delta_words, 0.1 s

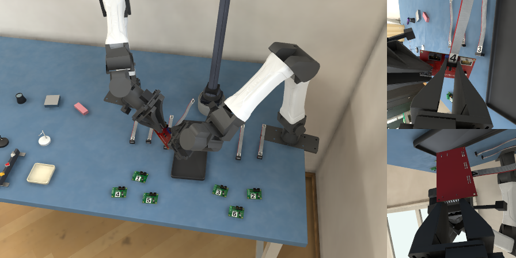R -99 891 738, 75 55 -37, 46 -3 89, 19. L -54 915 747, -73 53 43, 48 85 -24, 16. Camera 1028, 0 77 63, 100 0 0

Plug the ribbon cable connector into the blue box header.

R away 1 tipaway 0 close 10 L left 1 tipaway 0 close 10
